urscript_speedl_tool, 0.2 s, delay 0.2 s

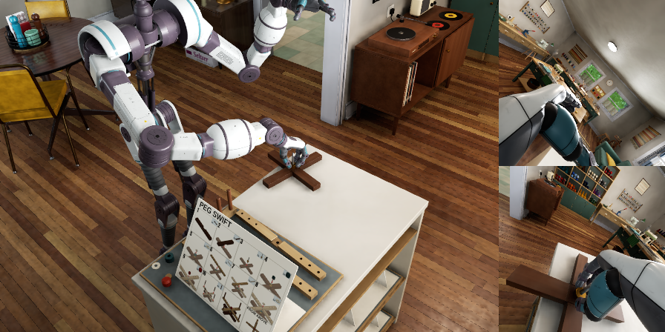R 111 1281 1558, 0 100 -1, 89 1 45, 16, tips 20 41 151, 35 79 154, 8 76 152. L 219 768 1869, 2 12 -99, -100 2 -2, 119, tips 21 14 152, 30 -130 154, 6 -130 154. Base. Camera 1329, -4 64 77, 100 6 0

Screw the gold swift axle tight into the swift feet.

speedl(in_tool([0.004, -0.005, 0.000, 0.02, 0.00, 1.48]), a=5) # right
rq_move(253) # right
set_thumb([0.007, 0.003, -0.001]) # right
set_index([0.000, -0.005, -0.003]) # right
set_middle([0.000, 0.000, 0.000]) # right
speedl(in_tool([0.000, 0.000, 0.000, 0.00, 0.00, 0.00]), a=5) # left
rq_move(0) # left
set_thumb([0.000, 0.000, 0.000]) # left
set_index([0.000, 0.000, 0.000]) # left
set_middle([0.000, 0.000, 0.000]) # left
set_base([0.000, 0.000, 0.00])
